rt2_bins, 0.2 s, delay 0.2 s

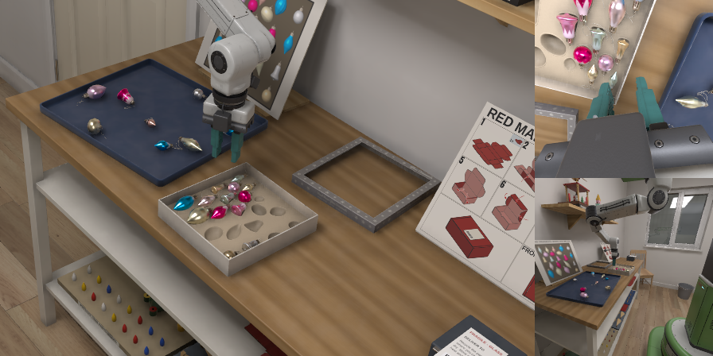R 670 -199 97, 0 -1 -100, -48 88 -1, 32. Base. Camera -292 -1285 1087, 57 57 -59, 75 -66 9

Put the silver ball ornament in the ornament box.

0 148 167 128 128 128 156 169 128 128 128
